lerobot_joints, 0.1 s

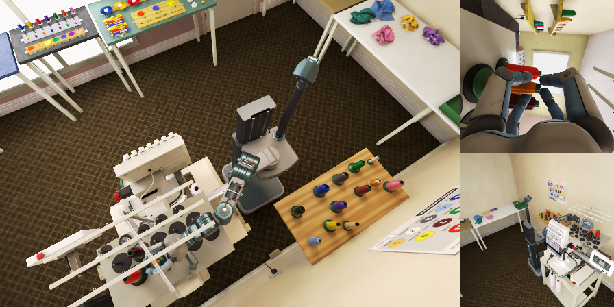R joints 87 -36 27 50 34 16 35, 331 -767 408, 12 -99 -9, -65 -15 74, 27, tips 0 -26 158, 19 0 154, 0 20 155, -29 0 157. Torso joints 590. Base. Camera 401 -472 1338, -33 18 -93, 46 89 1
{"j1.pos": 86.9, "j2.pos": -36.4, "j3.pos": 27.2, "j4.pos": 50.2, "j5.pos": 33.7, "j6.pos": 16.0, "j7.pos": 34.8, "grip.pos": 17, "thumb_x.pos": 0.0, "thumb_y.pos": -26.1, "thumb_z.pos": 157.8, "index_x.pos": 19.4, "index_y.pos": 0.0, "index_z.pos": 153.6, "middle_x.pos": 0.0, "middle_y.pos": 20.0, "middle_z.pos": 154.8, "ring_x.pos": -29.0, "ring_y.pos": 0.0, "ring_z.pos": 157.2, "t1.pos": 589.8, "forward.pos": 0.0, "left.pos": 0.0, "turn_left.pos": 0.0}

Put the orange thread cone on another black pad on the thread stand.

{"j1.pos": 86.8, "j2.pos": -36.4, "j3.pos": 27.3, "j4.pos": 50.1, "j5.pos": 33.6, "j6.pos": 16.0, "j7.pos": 34.8, "grip.pos": 8, "thumb_x.pos": 0.0, "thumb_y.pos": -22.1, "thumb_z.pos": 156.8, "index_x.pos": 19.0, "index_y.pos": 0.0, "index_z.pos": 153.3, "middle_x.pos": -1.0, "middle_y.pos": 19.0, "middle_z.pos": 154.8, "ring_x.pos": -22.0, "ring_y.pos": 0.0, "ring_z.pos": 155.2, "t1.pos": 589.8, "forward.pos": 0.0, "left.pos": 0.0, "turn_left.pos": 0.0}
